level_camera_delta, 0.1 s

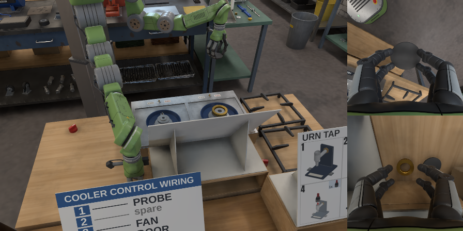R -144 819 545, 0 100 0, -16 0 99, 52, tips 18 -34 147, 18 35 147, -18 34 147, -18 -34 147. L 246 716 1353, 0 100 -1, 78 0 63, 49, tips 19 32 146, 18 -33 147, -18 -32 147, -18 35 146. Base. Camera 880, 0 66 75, 100 1 0

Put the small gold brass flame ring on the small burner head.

R500511501500500500499t500500500i500500500m500501500r500500500 L499500500500500500485t499484496i500526493m500525493r500474493 B500500500
